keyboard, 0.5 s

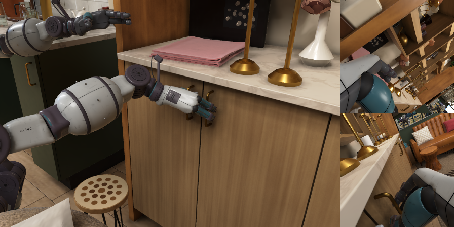R 123 404 893, 69 55 47, 57 -3 -82, 19, tips 21 38 153, 30 77 155, 6 77 154. L -214 146 1055, 53 -3 -85, -84 10 -53, 119, tips 21 13 152, 30 -130 154, 6 -130 154. Camera 1213, 0 42 91, 100 0 0

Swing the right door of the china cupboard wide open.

R> d2 f3 w1 x16 thumb 0 7 0 index 0 -8 0 middle 0 -8 0
